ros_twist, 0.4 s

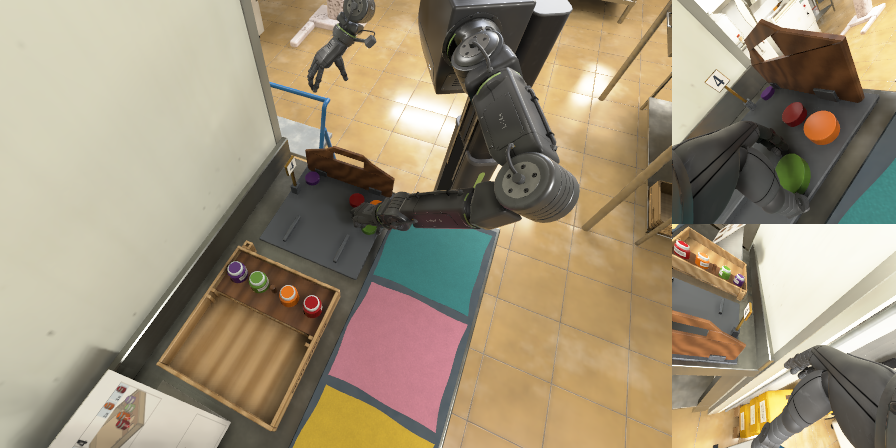R 378 -29 222, 0 0 -100, 92 39 0, 81, tips 13 -10 103, 18 89 104, 3 90 105, -11 90 102, -24 88 86. L 295 333 22, 0 0 -100, -73 69 0, 58, tips 12 -4 105, 20 -74 106, 6 -75 105, -8 -34 56, -18 -32 50. Base. Camera 381 839 857, 0 -53 -85, -100 5 -3

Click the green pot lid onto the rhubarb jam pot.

right_twist: {linear: {x: 0.000, y: 0.000, z: 0.000}, angular: {x: 0.00, y: 0.00, z: 0.00}}
right_gripper: {position: 0.081}
right_thumb: {thumb_x: 0.000, thumb_y: 0.000, thumb_z: 0.000}
right_index: {index_x: 0.000, index_y: 0.000, index_z: 0.000}
right_middle: {middle_x: 0.000, middle_y: 0.000, middle_z: 0.000}
right_ring: {ring_x: 0.000, ring_y: 0.000, ring_z: 0.000}
right_little: {little_x: 0.000, little_y: 0.000, little_z: 0.000}
left_twist: {linear: {x: 0.000, y: 0.000, z: 0.000}, angular: {x: 0.00, y: 0.00, z: 0.00}}
left_gripper: {position: 0.050}
left_thumb: {thumb_x: 0.000, thumb_y: -0.013, thumb_z: 0.000}
left_index: {index_x: 0.000, index_y: 0.006, index_z: 0.000}
left_middle: {middle_x: 0.000, middle_y: 0.013, middle_z: 0.000}
left_ring: {ring_x: 0.000, ring_y: 0.000, ring_z: 0.000}
left_little: {little_x: 0.000, little_y: 0.000, little_z: 0.000}
cmd_vel: {linear: {x: 0.000, y: 0.000}, angular: {z: 0.000}}
